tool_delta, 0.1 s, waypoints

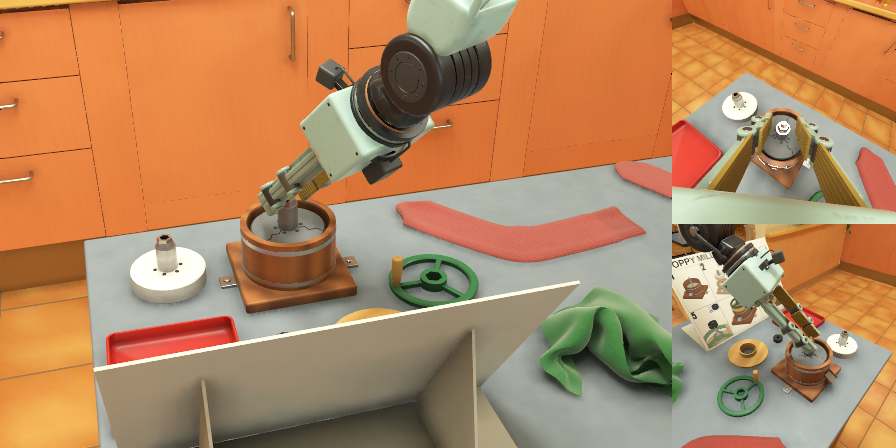R -56 567 980, -48 72 50, 73 0 69, 48. Camera 706, 0 53 85, 100 -1 0

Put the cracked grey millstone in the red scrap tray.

R484500517500501500500
